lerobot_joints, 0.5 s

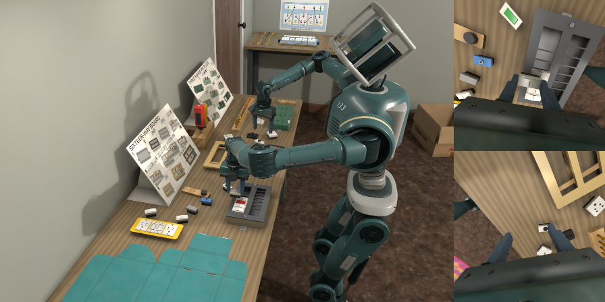R joints 95 63 -112 100 -90 73 -35, 447 -339 136, -1 0 -100, 95 -30 -1, 73. L joints 88 28 -109 90 -92 69 -28, 476 114 96, -1 0 -100, -100 1 1, 44. Torso joints 473. Base. Camera 188 1308 1047, 22 -82 -53, -97 -25 -2
{"right_j1.pos": 95.5, "right_j2.pos": 62.5, "right_j3.pos": -112.3, "right_j4.pos": 100.2, "right_j5.pos": -90.3, "right_j6.pos": 72.8, "right_j7.pos": -35.1, "right_grip.pos": 66, "left_j1.pos": 87.7, "left_j2.pos": 27.7, "left_j3.pos": -109.5, "left_j4.pos": 90.2, "left_j5.pos": -91.7, "left_j6.pos": 69.4, "left_j7.pos": -27.8, "left_grip.pos": 40, "t1.pos": 473.0, "forward.pos": 0.0, "left.pos": 0.0, "turn_left.pos": 0.0}

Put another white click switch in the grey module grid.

{"right_j1.pos": 95.4, "right_j2.pos": 62.5, "right_j3.pos": -112.4, "right_j4.pos": 100.2, "right_j5.pos": -90.3, "right_j6.pos": 72.8, "right_j7.pos": -35.1, "right_grip.pos": 66, "left_j1.pos": 87.5, "left_j2.pos": 25.6, "left_j3.pos": -109.6, "left_j4.pos": 94.4, "left_j5.pos": -93.6, "left_j6.pos": 69.3, "left_j7.pos": -20.6, "left_grip.pos": 27, "t1.pos": 473.0, "forward.pos": 0.1, "left.pos": 0.0, "turn_left.pos": 0.0}
